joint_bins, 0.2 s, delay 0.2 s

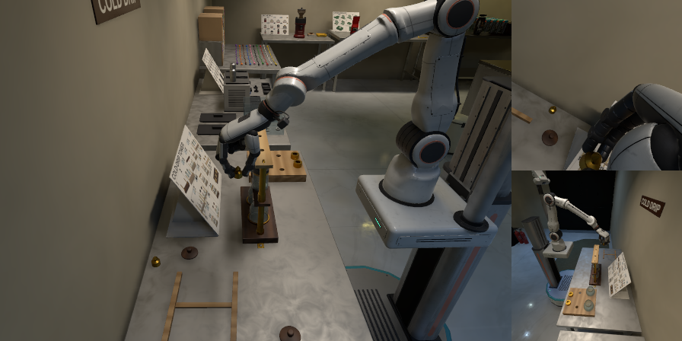R joints 0 1 121 -20 24 13, 611 5 329, 1 -1 -100, 99 -12 1, 17, tips 21 45 176, 34 84 178, 9 84 178, -14 61 79, -31 60 72. Torso joints 553. Base. Camera 622 829 840, -7 -85 -53, -100 6 3

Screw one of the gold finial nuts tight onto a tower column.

142 113 129 160 151 63 5 128 128 128 128 128 128 128 128 128 128 128 128 128 128 128 128 128 128 128
